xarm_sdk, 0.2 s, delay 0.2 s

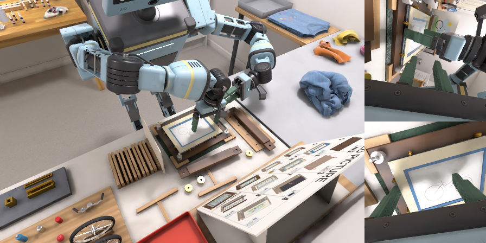R 464 61 41, 0 -16 -99, -1 -99 16, 101. L 431 174 97, 1 -96 -27, 1 -27 96, 32. Base. Camera 903 -304 706, -57 33 -75, 52 86 -1
right.set_servo_cartesian([463.5, 61.0, 41.1, 170.8, 0.0, -0.3])
right.set_gripper_position(779)
left.set_servo_cartesian([430.8, 173.7, 96.7, 105.5, 0.3, 0.5])
left.set_gripper_position(248)
base.move(0.0, 0.0, 0.0)

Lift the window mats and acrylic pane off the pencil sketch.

right.set_servo_cartesian([463.6, 57.8, 53.1, 170.5, 0.0, -0.3])
right.set_gripper_position(774)
left.set_servo_cartesian([430.8, 173.2, 96.8, 105.6, 0.4, 0.5])
base.move(0.0, -0.2, 0.0)
